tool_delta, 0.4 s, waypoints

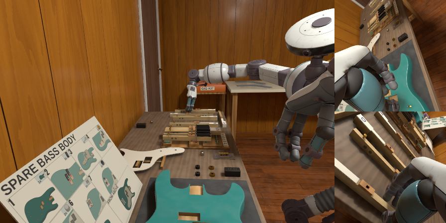R 140 459 1644, -27 96 3, -12 0 -99, 18, tips 21 39 153, 34 78 155, 9 78 155. L 256 226 433, -28 94 -19, 22 -13 -97, 20, tips 21 -38 153, 34 -78 154, 9 -78 155. Base. Camera 490, -1 28 96, 100 4 0

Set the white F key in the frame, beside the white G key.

R502501505501500500499t500500500m500499500 L500499500500500500501t500500500i500500500m500500500 B500500500
